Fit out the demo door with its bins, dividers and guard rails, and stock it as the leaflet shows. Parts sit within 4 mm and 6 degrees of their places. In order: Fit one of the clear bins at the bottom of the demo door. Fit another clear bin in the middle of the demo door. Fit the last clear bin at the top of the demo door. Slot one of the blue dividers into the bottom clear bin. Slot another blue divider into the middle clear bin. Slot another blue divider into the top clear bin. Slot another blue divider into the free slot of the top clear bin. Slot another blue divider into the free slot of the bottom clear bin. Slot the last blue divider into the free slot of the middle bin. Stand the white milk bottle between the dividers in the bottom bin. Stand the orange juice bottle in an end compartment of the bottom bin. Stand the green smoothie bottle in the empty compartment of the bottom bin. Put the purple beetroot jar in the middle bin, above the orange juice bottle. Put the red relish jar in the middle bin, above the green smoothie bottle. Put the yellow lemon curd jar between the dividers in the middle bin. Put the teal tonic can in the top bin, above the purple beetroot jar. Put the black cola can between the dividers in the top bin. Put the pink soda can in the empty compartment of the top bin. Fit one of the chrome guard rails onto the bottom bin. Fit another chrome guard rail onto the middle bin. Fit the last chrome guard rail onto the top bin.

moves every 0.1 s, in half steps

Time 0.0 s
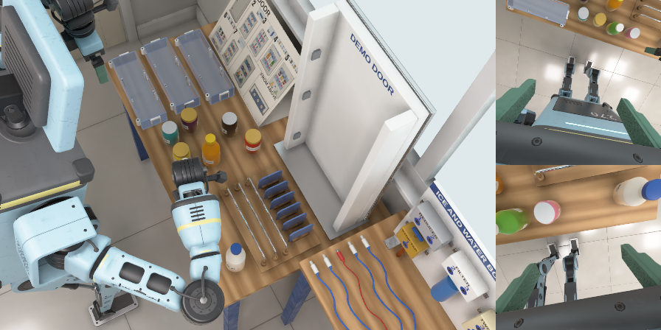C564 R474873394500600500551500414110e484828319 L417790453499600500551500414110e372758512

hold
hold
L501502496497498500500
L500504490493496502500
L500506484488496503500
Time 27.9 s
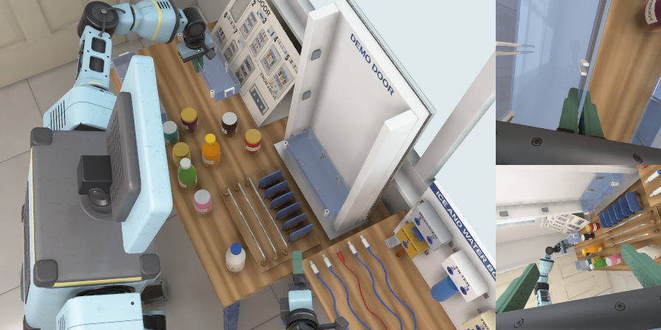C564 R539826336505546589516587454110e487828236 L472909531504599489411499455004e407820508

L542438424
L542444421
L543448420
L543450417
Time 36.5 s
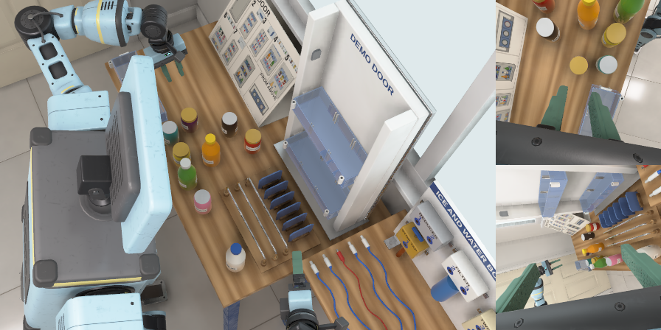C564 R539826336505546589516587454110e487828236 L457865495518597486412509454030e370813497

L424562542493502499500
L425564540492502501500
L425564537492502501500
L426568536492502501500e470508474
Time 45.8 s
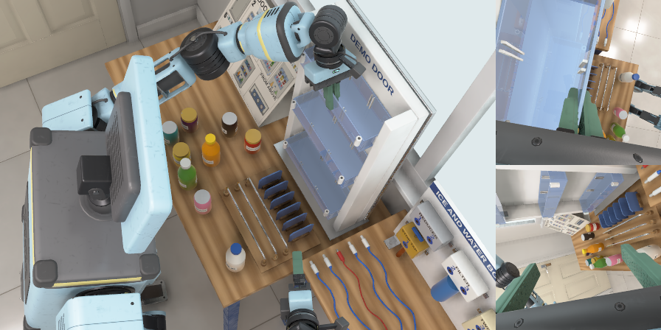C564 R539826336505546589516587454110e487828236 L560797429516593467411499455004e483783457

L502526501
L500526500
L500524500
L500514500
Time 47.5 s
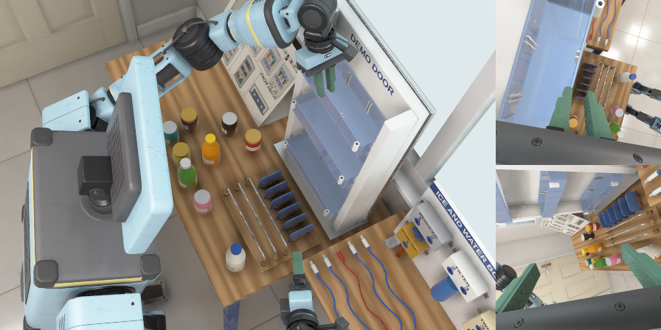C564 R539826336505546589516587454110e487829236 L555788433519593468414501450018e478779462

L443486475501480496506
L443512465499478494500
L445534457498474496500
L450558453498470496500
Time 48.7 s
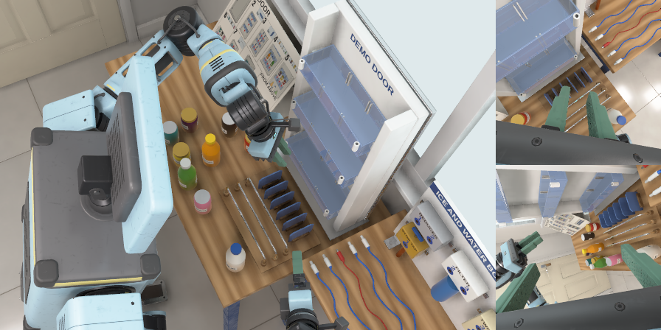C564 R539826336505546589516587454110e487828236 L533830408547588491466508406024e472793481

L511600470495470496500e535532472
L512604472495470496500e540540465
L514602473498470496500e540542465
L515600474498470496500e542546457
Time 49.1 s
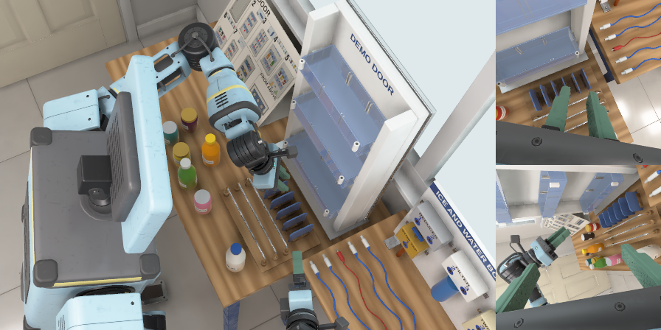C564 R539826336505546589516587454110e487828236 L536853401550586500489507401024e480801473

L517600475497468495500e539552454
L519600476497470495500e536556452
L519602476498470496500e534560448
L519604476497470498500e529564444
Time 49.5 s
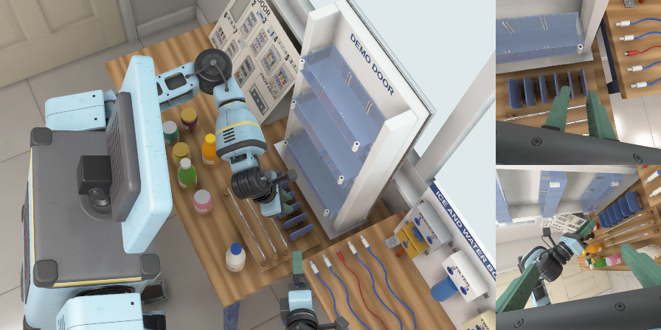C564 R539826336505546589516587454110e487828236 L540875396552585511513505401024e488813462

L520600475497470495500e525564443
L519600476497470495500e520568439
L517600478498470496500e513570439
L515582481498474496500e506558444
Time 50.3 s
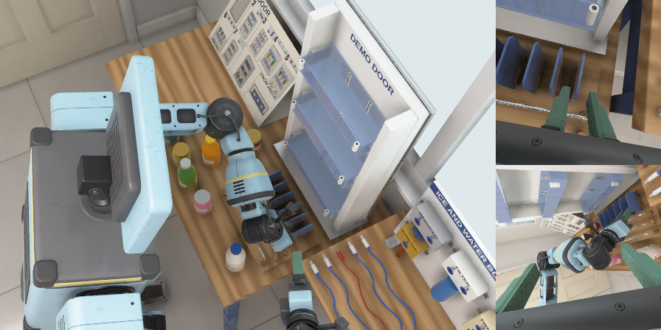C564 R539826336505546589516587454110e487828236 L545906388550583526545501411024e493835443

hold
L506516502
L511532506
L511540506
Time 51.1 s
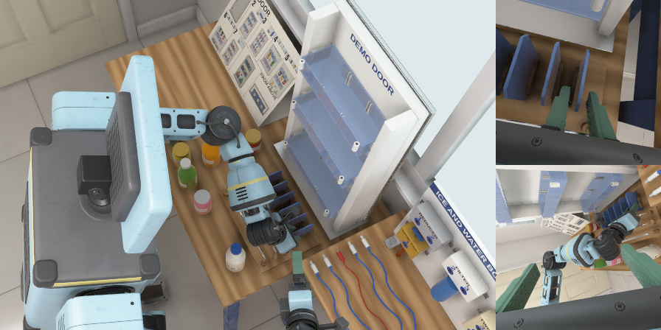C564 R539826336505546589516587454110e487828236 L548918390550583526545501411024e491842441

Le502496497
hold
L498500499500500500476
hold
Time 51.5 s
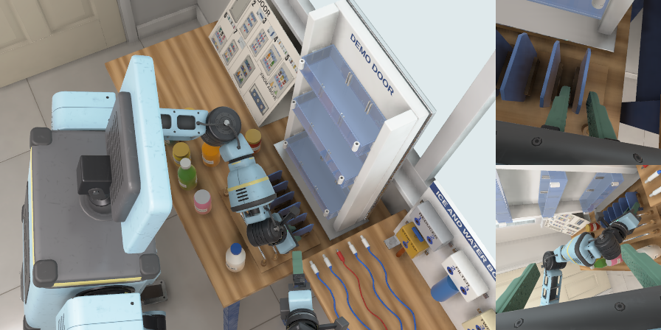C564 R539826336505546589516587454110e487828236 L549919390550583526545501411021e492841440

hold
hold
hold
hold
L500482500
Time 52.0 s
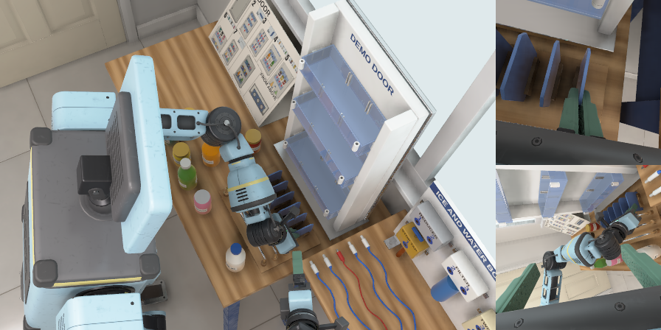C564 R539826336505546589516587454110e487828236 L549919390550583526545501411003e492841440

L500460500
L499440504
L498430512e507458523
L496420525e503448538
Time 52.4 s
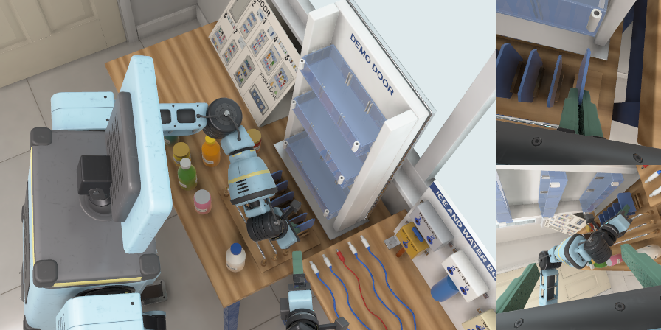C564 R539826336505546589516587454110e487828236 L548907391550583526545501411003e493835444

L491418541e495448552
L489424563e485450567
L488434580e476456578
L488450593e465464582
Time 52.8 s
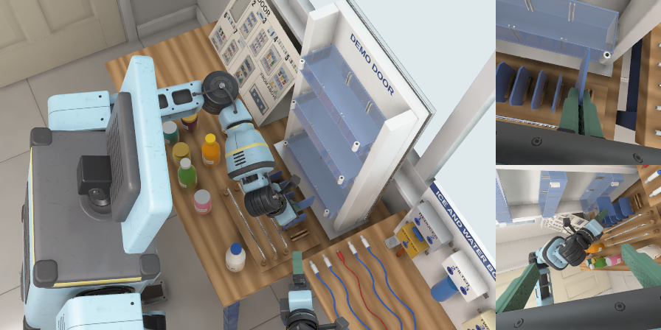C564 R539826336505546589516587454110e487828236 L546890404550583526545501411003e490824459

L490464599e457470583
L498476603e452478580
L505492606e451488571
L519498599
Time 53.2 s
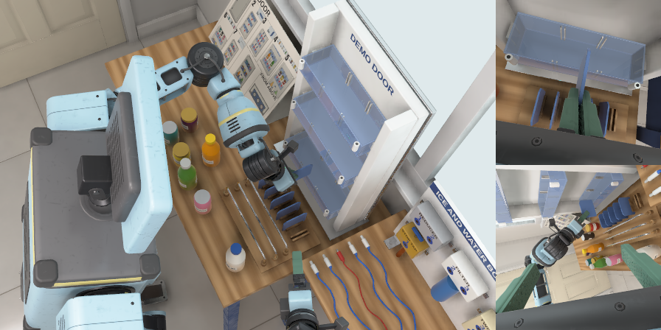C564 R539826336505546589516587454110e487828236 L546885427550583526545501411003e479819477

L530504588
L541508568
L548508548
L543512529
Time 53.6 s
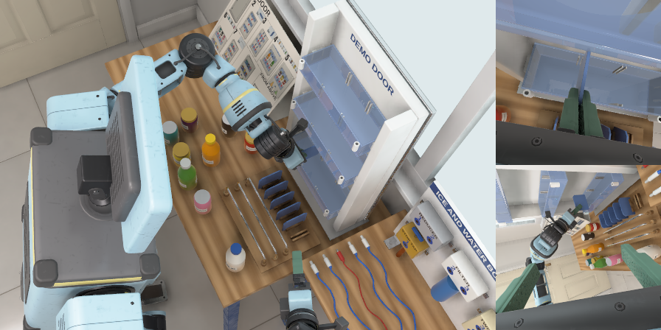C564 R539826336505546589516587454110e487828236 L554886442549583526545501411003e475820482

L530516516e509504489
L517510508
hold
hold
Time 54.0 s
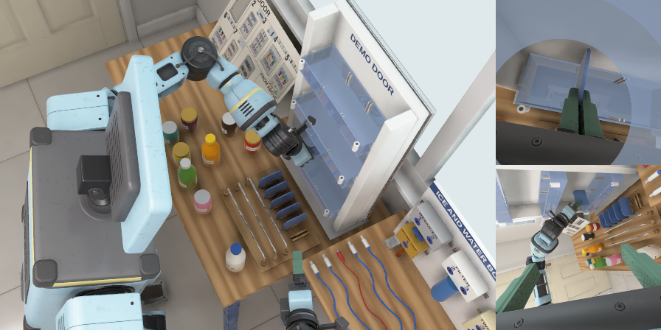C564 R539826336505546589516587454110e487828236 L559888445550583526545501411003e476820480

hold
L498506499
L498512499
L498518499
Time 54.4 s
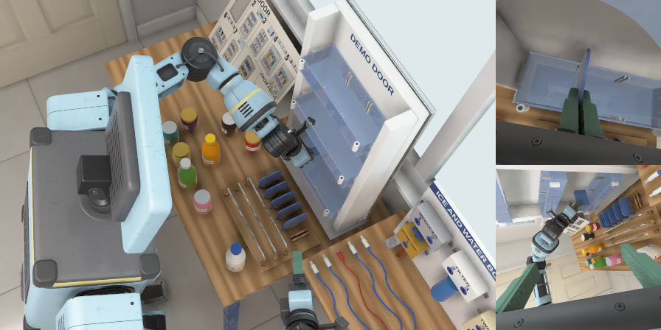C564 R539826336505546589516587454110e487828236 L558889444550583526545501411003e476821480

L498520499
L498514499
L500504500
hold
hold
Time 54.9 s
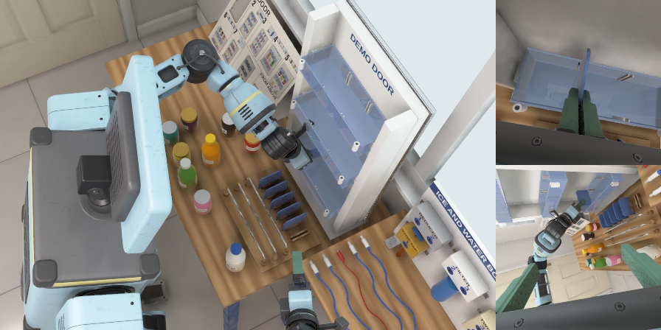C564 R539826336505546589516587454110e487828236 L558892444550583526545501411003e476823480

L500520500
L500540500
L500546500
L500540500e505514494
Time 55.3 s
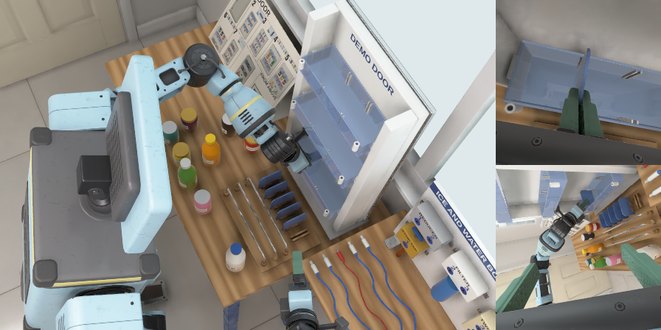C564 R539826336505546589516587454110e487828236 L558898444550583526545501411003e477826479

L498526499
L500508500500502500515
L500500500
hold
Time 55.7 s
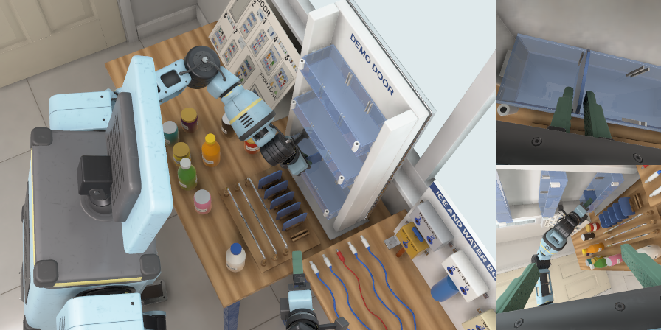C564 R539826336505546589516587454110e487828236 L558902444550583525544501410018e477827478

hold
hold
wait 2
L487478494
L474458487
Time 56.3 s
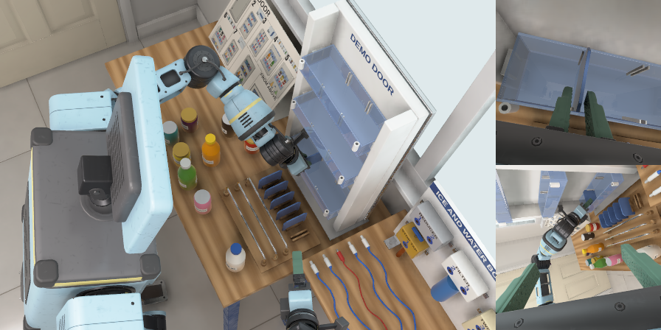C564 R539826336505546589516587454110e487829236 L557901444550583525544501410018e477826479

L468450482501498498500
L463454476504498495500
L456468465505498491500
L450484453506498487506e504496495
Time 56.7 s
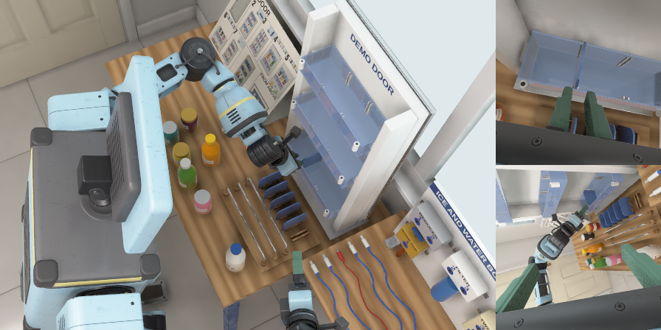C564 R539826336505546589516587454110e487828236 L548891438553580528545501411018e475823482

L448506441508498483500
L447526432509500482500
L447548428511500483500
L455556431511500483500e533554442
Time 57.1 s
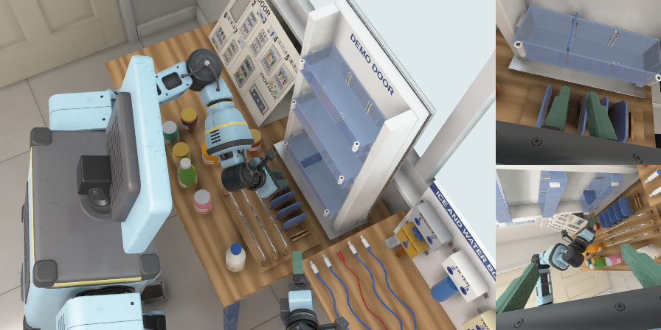C564 R539826336505546589516587454110e487828236 L538894426562572532546501411024e479830475

L465556441507502488500e525550446
L477546459503502492500e515540458
L486528479
L495510493
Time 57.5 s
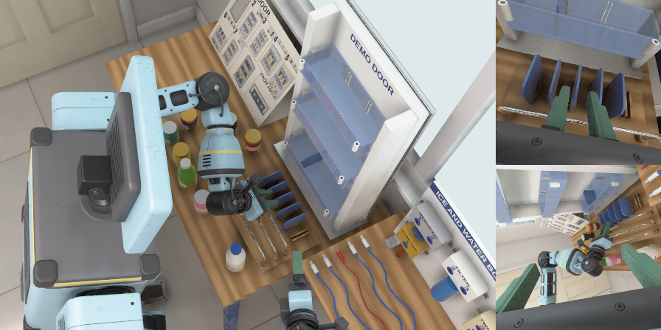C564 R539826336505546589516587454110e487828236 L531905415568565535545501411024e483838466

hold
hold
L508514503
L512530507
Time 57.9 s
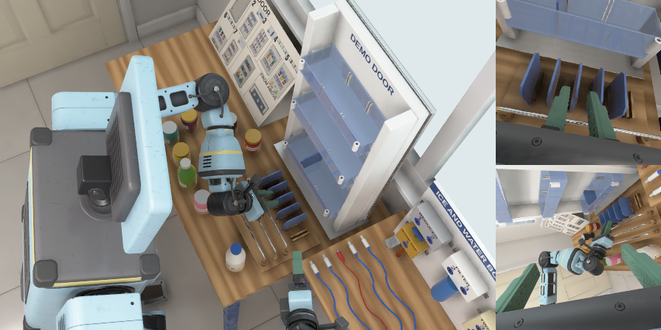C564 R539826336505546589516587454110e487828236 L532908415568565535545501411024e483839466

L514540508
L517540508
L517538508e500514490
L513532506e502510491
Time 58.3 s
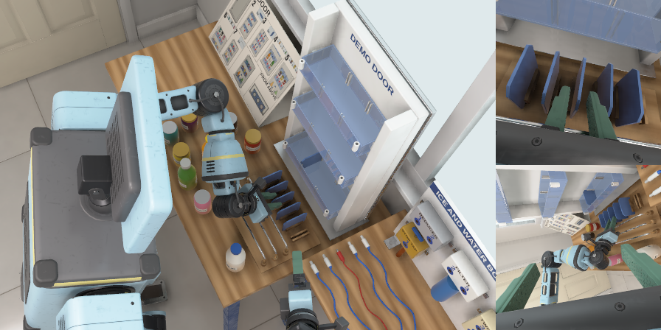C564 R539826336505546589516587454110e487828236 L535916417568565535545501411024e482843464

L508520503
hold
hold
L499500502500500500476
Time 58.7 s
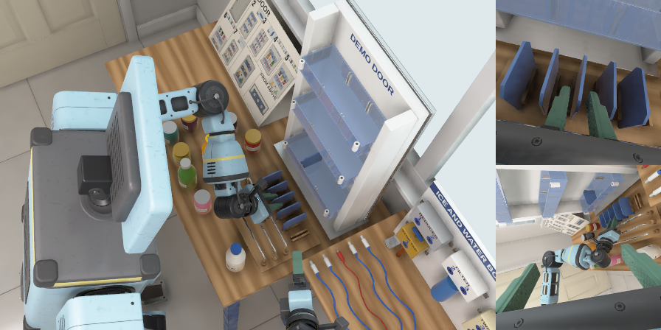C564 R539826336505546589516587454110e487828236 L536918417568565534545501411024e482844464

hold
hold
hold
hold
hold
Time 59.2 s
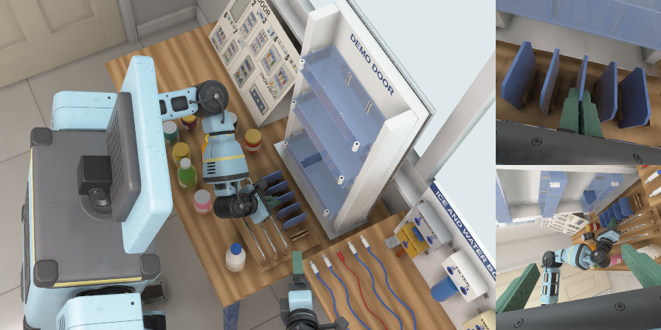C564 R539826336505546589516587454110e487828236 L536918417568565535545501411003e482844464

L500482500
L500460500
L500440500e504464514
L496426499e505456517
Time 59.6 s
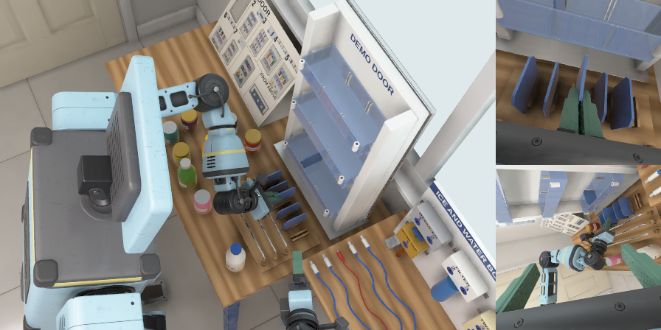C564 R539826336505546589516587454110e487828236 L536908417568565534545501411003e483840466

L492408501e501450521
L489398504e499444524
L488392506e497440523
L489392507e495440522
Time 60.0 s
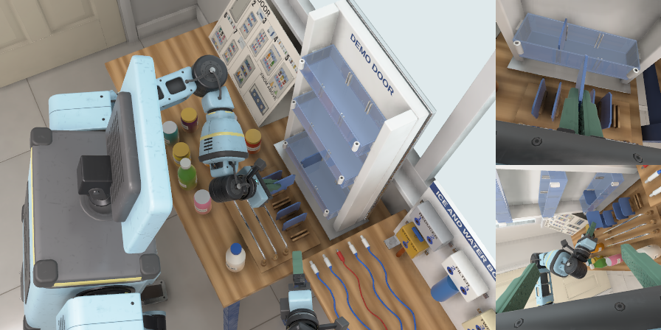C564 R539826336505546589516587454110e487828236 L533885418568565534545501411003e482827471

L491394508e492440519
L493394509e489440520
L494392513e485440519
L496394515e482442519
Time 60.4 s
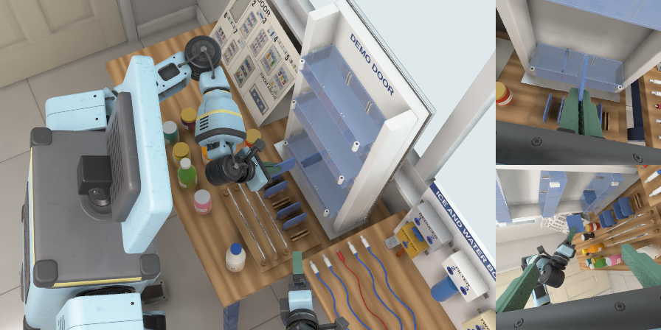C564 R539826336505546589516587454110e487828236 L532861421568565535545501411003e480814476

L501392518e479442519
L506398525e475448521
L514398531e472450519
L521400535e471452518
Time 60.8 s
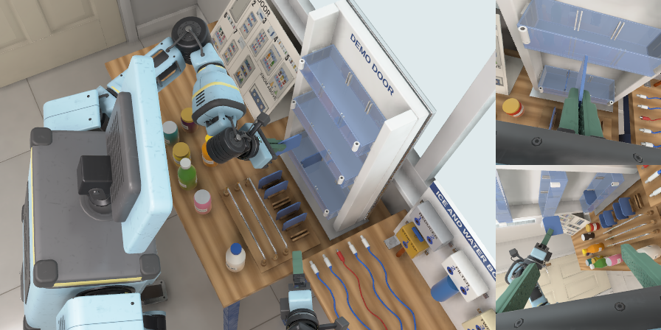C564 R539826336505546589516587454110e487828236 L534838426567565535545501411003e474802481

L532418540e472466519
L545432546e476478517
L557454550e484488510
L567470551
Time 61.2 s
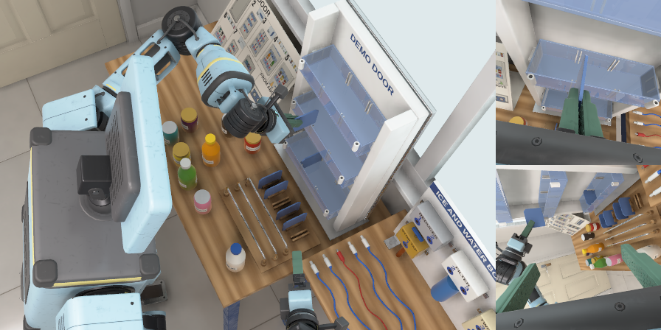C564 R539826336505546589516587454110e487828236 L545825437567565535545501411003e469796484

L572492547
L570506540
L553514529
L535518517
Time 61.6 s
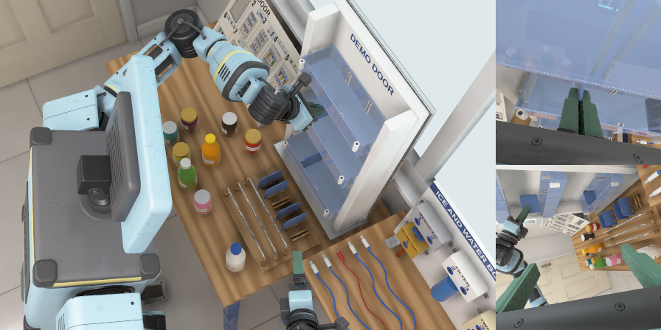C564 R539826336505546589516587454110e487828236 L558827445567565535545501411003e470799484

L517514508
hold
hold
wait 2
L500506497
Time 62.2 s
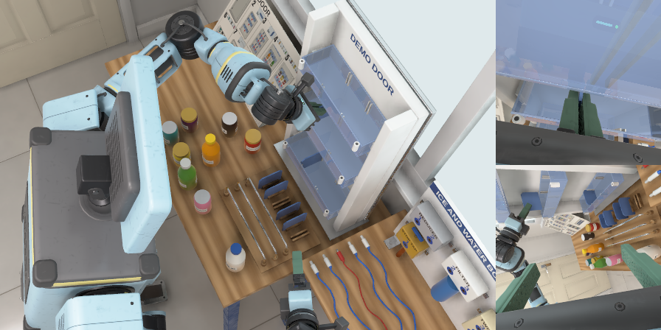C564 R539826336505546589516587454110e487828236 L559828445567565535545501411003e471800484

L500512497
L500518497e500498500
L500518500e499500502
L500512500
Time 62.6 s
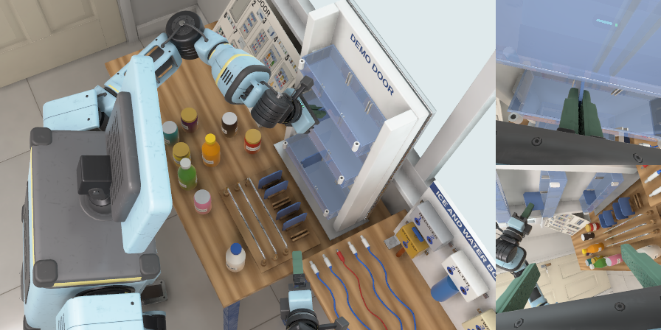C564 R539826336505546589516587454110e487828236 L559830445568564535545501411003e471800484

hold
hold
L502500501
L500494503
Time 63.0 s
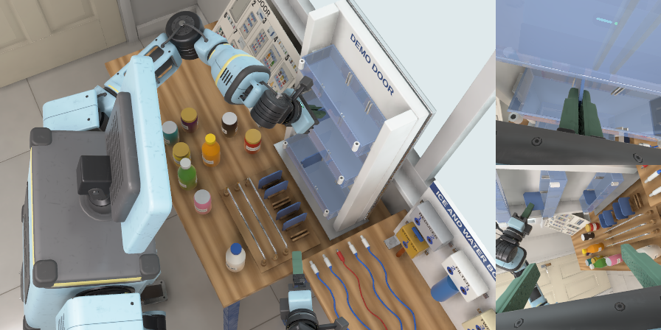C564 R539826336505546589516587454110e487828236 L559830445568565535545501411003e471800484

L500500503499498502500
L499510502
L500512500
hold
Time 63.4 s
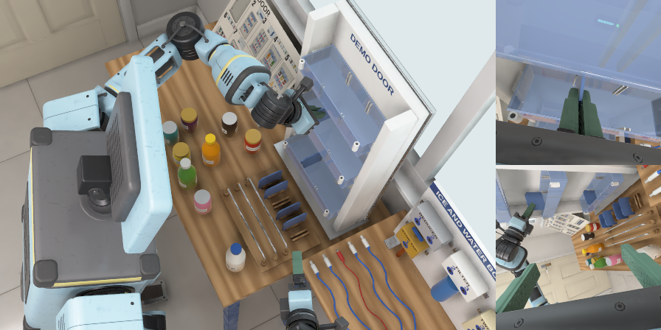C564 R539826336505546589516587454110e487828236 L559832445567565535546501411003e471801484

L500500500
hold
L500504500
L500520500
L500538500
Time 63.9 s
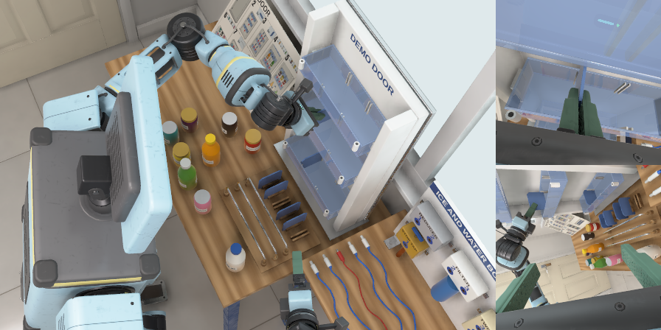C564 R539826336505546589516587454110e487828236 L559835445567565535546501411003e471802484

L500544500
L500542500
L500526500
L500510500500500500515
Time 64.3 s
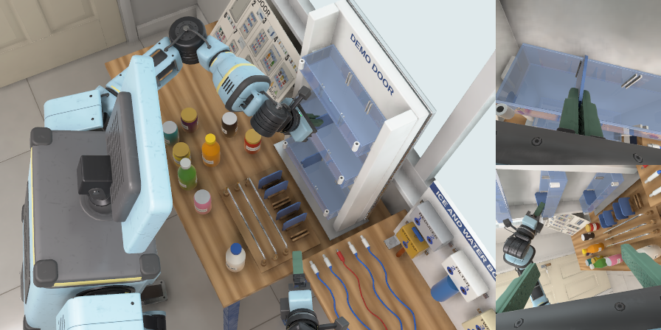C564 R539826336505546589516587454110e487828236 L559842445567565535546501411003e472806484

hold
hold
hold
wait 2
L485484490e497486500
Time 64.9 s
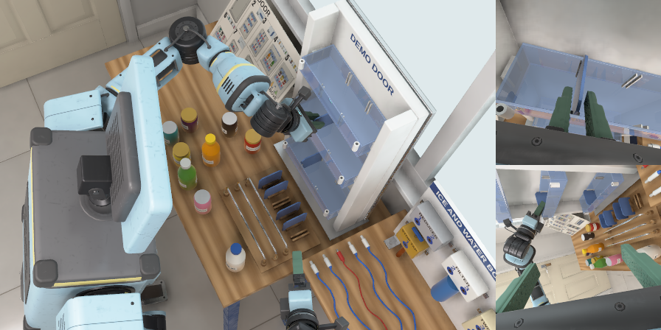C564 R539826336505546589516587454110e487828236 L559842445567565535546501411018e472806484

L466468481e493476502
L456464478500498500500e493478502
L455470477e496480499
L453488476502496501500
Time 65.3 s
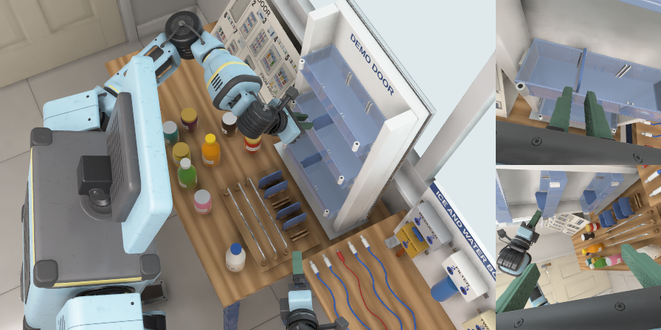C564 R539826336505546589516587454110e487828236 L549834440567565536547501412018e470801485

L448508472500494503506
L446538468500494503500
L448560466
L454580468500498500500e516532490
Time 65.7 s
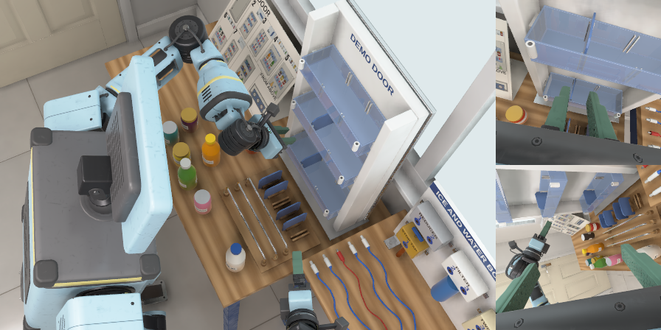C564 R539826336505546589516587454110e487828236 L539842434565565539550502413024e472804484

L458592472e517538488
L466596475e517546488
L472602478500502500500e516554487
L478602480500504500500e513556487
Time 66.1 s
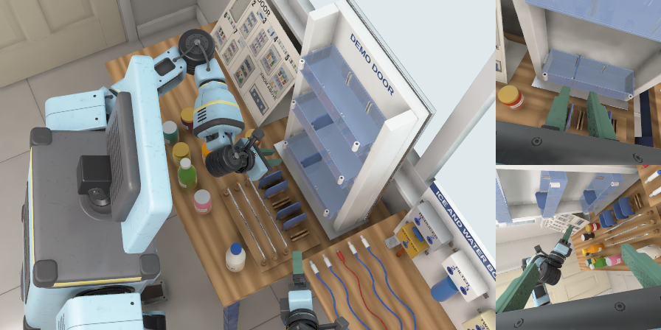C564 R539826336505546589516587454110e487828236 L530866427566565538549502413024e476814481

L480604484500504500500e511558486
L482604484500504500500e510560485
L486602486498504499500e505560484
L489606488498504499500e504560482
